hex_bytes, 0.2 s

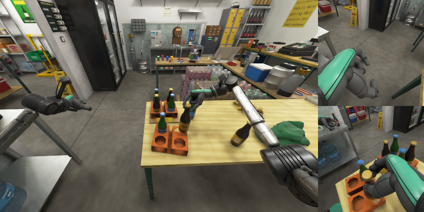R 153 346 431, -54 71 -46, -65 0 76, 23, tips 14 28 124, 22 65 126, 5 67 125, -10 43 56, -22 42 51. L -370 344 443, 41 76 50, 77 0 -63, 25, tips 17 -19 106, 17 -75 107, 6 -44 74, -10 -40 66, -21 -39 59. Base. Camera 592, 0 61 79, 100 0 0

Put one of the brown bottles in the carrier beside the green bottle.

82E85D8C48AF7FE757E99800800800800800800800800800800800800800800800800800800800800800BC1800800800800800800800800800800800800800800800800800800
